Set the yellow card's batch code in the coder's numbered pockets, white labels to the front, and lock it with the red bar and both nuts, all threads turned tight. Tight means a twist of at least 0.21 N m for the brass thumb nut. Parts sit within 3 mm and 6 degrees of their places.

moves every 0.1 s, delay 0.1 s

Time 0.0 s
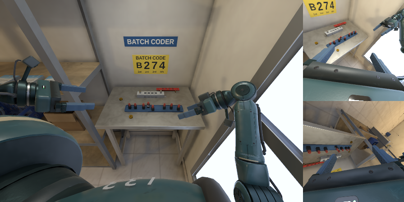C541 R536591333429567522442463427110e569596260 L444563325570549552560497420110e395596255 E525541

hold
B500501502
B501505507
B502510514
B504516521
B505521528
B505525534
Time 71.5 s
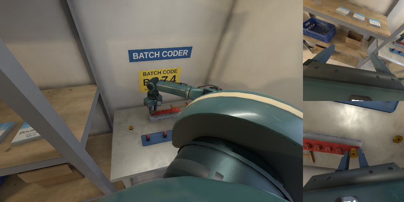C538 R503632383501600500412501453025e564569341 L392562202470549581593497536110e447595136 E451539

R500500500500554500500
R500500500500555500500
R500500500500554499500
R500500500500554499500
R500500500500555499500
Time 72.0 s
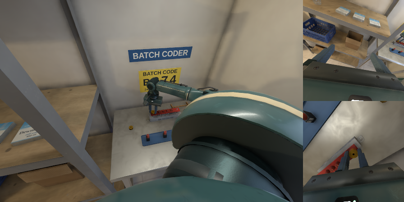C538 R503632383501600499411501545025e564572340 L392562202470549581593497536110e447595136 E451539

R500500500500555499500
R500500500500554499500
R500500500500554499500
R500500500500555499500
R500500500500555499500
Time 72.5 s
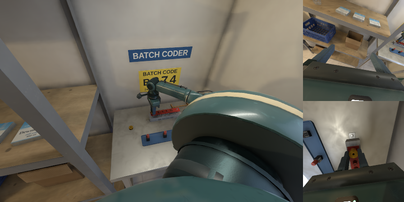C538 R503632383501600499478501598025e563575339 L392562202470549581593497536110e447595136 E451539

R500500500500554499500
R500500500500554500500
R500500500500555500500
R500500500500555500500
R500500500500555500500
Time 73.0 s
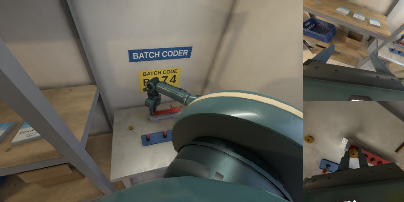C538 R503632383501600499576500565025e561581336 L392562202470549581593497536110e447595136 E451539

R500500500500554499500
R500500500500554499500
R500500500500554499500
R500500500500555499500
R500500501500555499500
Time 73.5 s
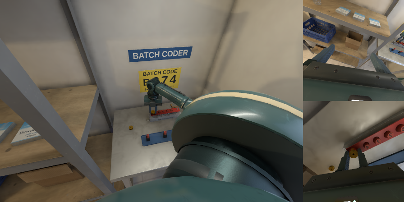C538 R503632383500600499596499473025e557588332 L392562202470549581593497536110e447595136 E451539

R500500501500555499500
R500500501500554499500
R500500501500554500500
R500500501500554500500
R501500501500555499500
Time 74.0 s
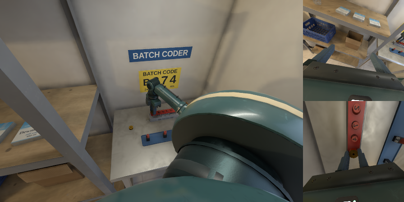C538 R503632383500600499540499408025e552594329 L392562202470549581593497536110e447595136 E451539

R501500501500543499500
R501500501500522499500
hold
hold
R501500501500499500510
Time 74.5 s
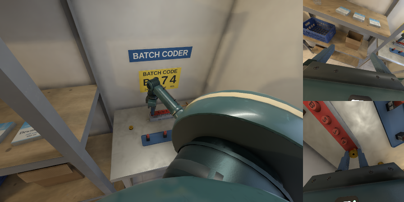C538 R503632383500600499482499402025e546598326 L392562202470549581593497536110e447595136 E451539

R501500501500499500509
R500500500
hold
R499500500500496500500
R500500500500478500500
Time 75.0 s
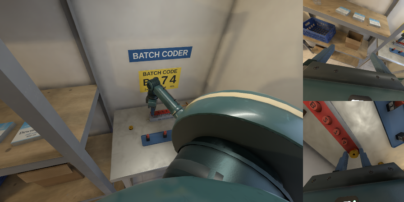C538 R503632383500600499483499402034e546598326 L392562202470549581593497536110e447595136 E451539

R500500500500459500500
R500500499500448500500
R500500500500446500500
R500500500500445500500
R500500500500445501500
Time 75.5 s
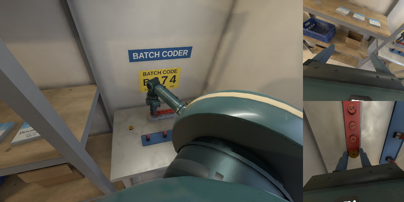C538 R503632384501600500557499418034e553592330 L392562202470549581593497536110e447595136 E451539

R499500499499446501500
R500500499499446500500
R500500500500446500500
R500500501500446501500
R500499500500446501500
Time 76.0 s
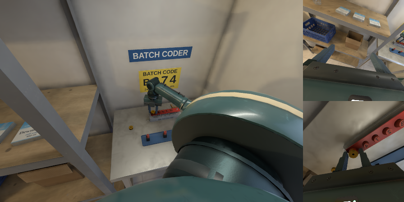C538 R503632383501600499600499502034e559585334 L392562202470549581593497536110e447595136 E451539

R500500500500445500500
R500500500500445500500
R500500500500446500500
R500500500500446500500
R499500499499446500500
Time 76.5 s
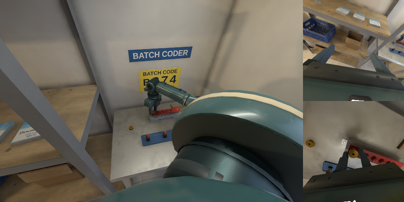C538 R503632384501600500562500579034e561580337 L392562202470549581593497536110e447595136 E451539

R500500500499446500500
R500500500500445501500
R500500500500445501500
R500500500500446500500
R500499501500446500500
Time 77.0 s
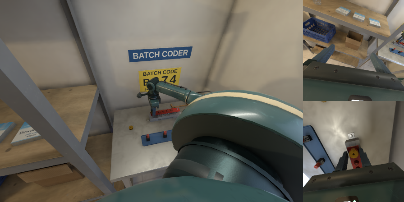C538 R503632383501600499459501591034e563574339 L392562202470549581593497536110e447595136 E451539

R500500500500446500500
R500500500500445500500
R500500500500445501500
R500500500500446501500
R500500500500446500500
